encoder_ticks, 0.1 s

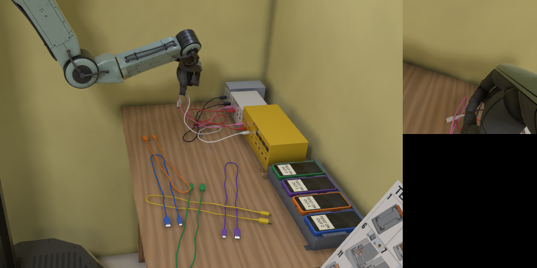R joints -6 18 88 32 -89 -56, 594 174 126, -5 -1 -100, 38 92 -2, 0, tips 23 48 130, 26 63 132, 8 54 76, -13 51 68. Torso joints 761. Base. Camera 269 -1333 830, 22 84 -49, 97 -23 5
1977,2250,3052,2410,1036,1410,0,23,48,130,26,63,132,8,54,76,-13,51,68,761,0,0,2048

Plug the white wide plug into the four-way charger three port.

1981,2266,3030,2424,1018,1370,1,24,64,120,28,47,121,8,53,76,-13,51,68,761,0,0,2048
